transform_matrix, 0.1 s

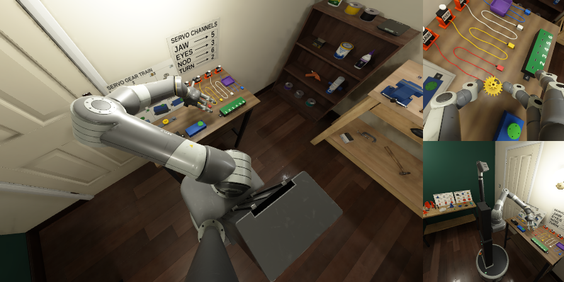R 582 -162 105, 17 -51 -84, -88 -46 10, 38, tips 0 -33 175, 30 94 176, 0 29 177, -30 94 176. Base. Camera -7 123 821, 38 -24 -89, -54 -84 0
matrix: 0.439 -0.882 0.172 0.582 -0.724 -0.460 -0.514 -0.162 0.532 0.101 -0.841 0.105; gripper: 0.038; thumb: 0.000 -0.033 0.175; index: 0.030 0.094 0.176; middle: 0.000 0.029 0.177; ring: -0.030 0.094 0.176
base: 0.000 0.000 0.000

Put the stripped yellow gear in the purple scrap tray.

matrix: 0.497 -0.845 0.198 0.602 -0.707 -0.526 -0.473 -0.210 0.504 0.095 -0.858 0.104; gripper: 0.024; thumb: 0.000 -0.025 0.173; middle: 0.000 0.018 0.174
